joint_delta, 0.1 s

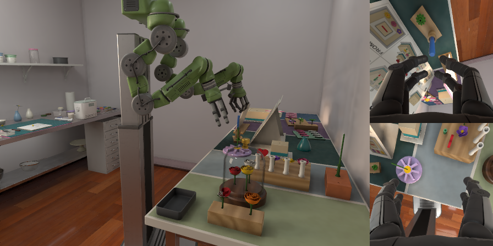R joints -9 -51 51 129 131 133 -128, 343 -154 215, 40 7 -92, -1 -100 -8, 126, tips 18 -74 147, 18 74 147, -18 74 147, -18 -74 147. L joints 0 -31 72 79 40 -140 8, 460 252 188, 18 23 -96, -77 64 1, 22, tips 18 23 145, 18 -15 144, -18 -15 144, -18 15 144. Torso joints 818. Base. Camera 308 -1271 437, -12 97 -22, 99 13 1

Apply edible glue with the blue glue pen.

R500501499500500499501500 L498482472555479532431507t500501501i500491502m500491502r500509502 B500500500
